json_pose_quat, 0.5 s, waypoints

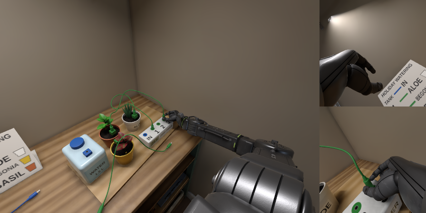R 516 -522 80, 80 45 -41, 49 -87 0, 9, tips 16 25 104, 14 55 105, 6 38 53, -7 33 49, -17 36 42. L 532 210 252, 85 -4 -53, -52 20 -83, 14, tips 13 -21 105, 13 -58 105, 6 -37 62, -8 -33 55, -18 -34 49. Base. Head -46 37. Camera 113 -64 623, 55 -57 -61, -72 -70 0
{"right": {"position": [0.516, -0.522, 0.080], "rotation": [0.137, -0.811, -0.215, -0.526], "gripper": 0.009, "thumb": [0.016, 0.025, 0.104], "index": [0.014, 0.055, 0.105], "middle": [0.006, 0.038, 0.053], "ring": [-0.007, 0.033, 0.049], "little": [-0.017, 0.036, 0.042]}, "left": {"position": [0.532, 0.210, 0.252], "rotation": [0.364, -0.547, 0.684, -0.319], "gripper": 0.014, "thumb": [0.013, -0.021, 0.105], "index": [0.013, -0.058, 0.105], "middle": [0.006, -0.037, 0.062], "ring": [-0.008, -0.033, 0.055], "little": [-0.018, -0.034, 0.049]}, "base": [0.000, 0.000, 0.000], "head": [-0.802, 0.652]}

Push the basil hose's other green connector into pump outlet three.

{"right": {"position": [0.516, -0.521, 0.085], "rotation": [0.122, -0.846, -0.214, -0.474], "thumb": [0.016, 0.025, 0.103], "ring": [-0.008, 0.033, 0.049]}, "left": {"position": [0.532, 0.210, 0.251], "rotation": [0.364, -0.547, 0.683, -0.319], "index": [0.013, -0.059, 0.106], "middle": [0.006, -0.037, 0.061]}}
